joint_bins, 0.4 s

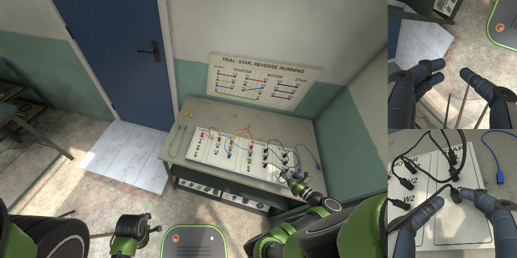R joints 66 -5 93 69 -97 28, 416 -504 859, 80 -15 -59, -29 -94 -16, 34, tips 0 -21 146, 12 19 146, -12 41 150. L joints -3 -48 130 4 -95 13, 192 220 806, 43 7 -90, -89 -16 -44, 21, tips 0 20 145, 12 -19 147, -12 -19 147. Torso joints 663. Base. Head 0 53. Camera 105 -2 1661, 61 0 -80, 0 -100 0

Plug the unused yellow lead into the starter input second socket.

154 115 172 135 93 149 47 128 128 128 128 129 128 128 108 126 127 128 128 128 128 129 43 128 128 128 128 128 128 128 128 128 128 128 128 128 128 128
